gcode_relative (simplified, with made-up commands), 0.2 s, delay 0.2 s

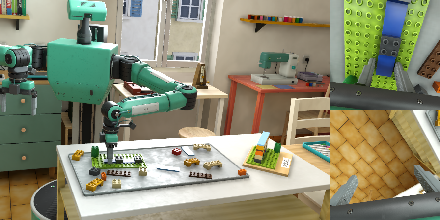R 633 -87 1000, 0 1 -100, 0 100 1, 110. L 568 269 811, 0 0 -100, 95 31 0, 38. Base. Camera 2073 570 1514, -95 -6 -29, -9 99 9

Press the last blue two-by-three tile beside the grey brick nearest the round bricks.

T2 G91 G1 X-0.3 Y-0.4 Z2.1
